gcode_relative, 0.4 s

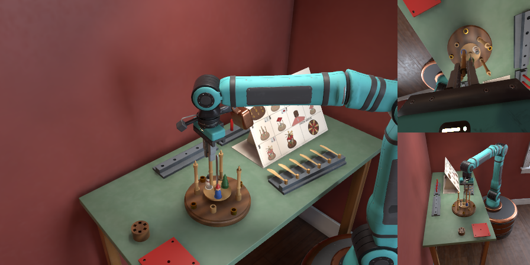R 503 385 246, 0 -1 -100, 98 -19 0, 14. Camera -178 1022 961, 63 -55 -56, -68 -74 -4

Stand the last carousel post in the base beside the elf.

G91 G1 X-11.2 Y8.1 Z-45.9 A0.1 B-0.2 C0.2 S0.4
